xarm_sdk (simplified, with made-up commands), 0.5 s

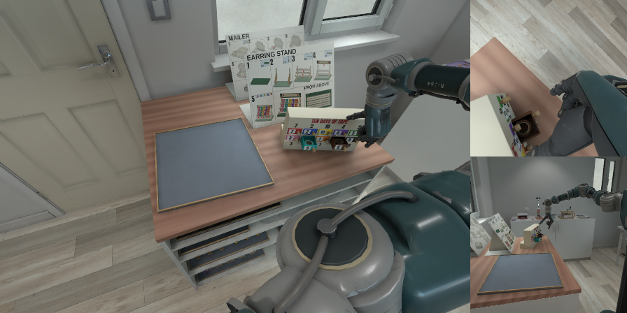R 122 -715 977, 43 -32 -84, -83 21 -51, 63, tips 15 -6 125, 15 100 126, 6 43 74, -10 40 65, -21 39 59. Base. Head -50 48. Camera 100 -67 1421, 43 -51 -74, -77 -64 0
arm.set_servo_cartesian([121.7, -714.5, 977.1, -148.9, -9.9, -110.3])
arm.set_gripper_position(555)
arm.move_thumb(14.9, -6.0, 124.7)
arm.move_index(14.8, 99.9, 125.5)
arm.move_middle(6.2, 43.4, 74.3)
arm.move_ring(-9.5, 40.3, 65.5)
arm.move_little(-21.4, 39.2, 59.4)
base.move(0.0, 0.0, 0.0)
head.move(-50.0, 47.7)

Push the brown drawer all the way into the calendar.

arm.set_servo_cartesian([144.1, -722.0, 970.8, -139.2, -4.4, -129.1])
arm.set_gripper_position(553)
arm.move_thumb(15.0, -6.0, 124.7)
arm.move_index(14.8, 99.9, 125.7)
arm.move_middle(6.2, 43.4, 73.8)
arm.move_ring(-9.6, 40.2, 65.0)
arm.move_little(-21.6, 39.3, 59.8)
base.move(0.1, -0.1, 0.0)
